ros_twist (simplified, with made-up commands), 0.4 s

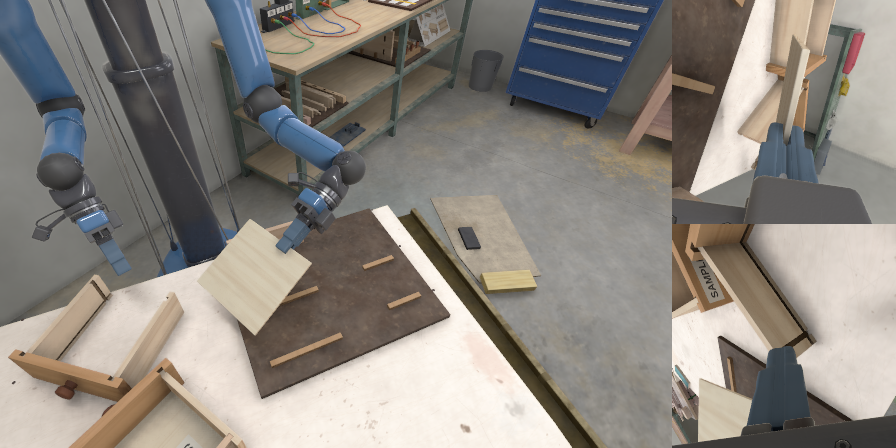R 415 -190 876, 63 14 -77, -75 -17 -64, 0. L 559 124 909, 30 -86 -41, 13 -39 91, 4. Base. Camera 1084 -51 1511, -62 35 -70, 49 87 0

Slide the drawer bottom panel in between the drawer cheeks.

right_twist: {linear: {x: 0.000, y: 0.000, z: 0.000}, angular: {x: 0.00, y: 0.00, z: 0.00}}
right_gripper: {position: 0.000}
left_twist: {linear: {x: 0.000, y: 0.000, z: 0.000}, angular: {x: 0.00, y: 0.00, z: 0.00}}
left_gripper: {position: 0.000}
cmd_vel: {linear: {x: -0.090, y: -0.196}, angular: {z: 0.177}}
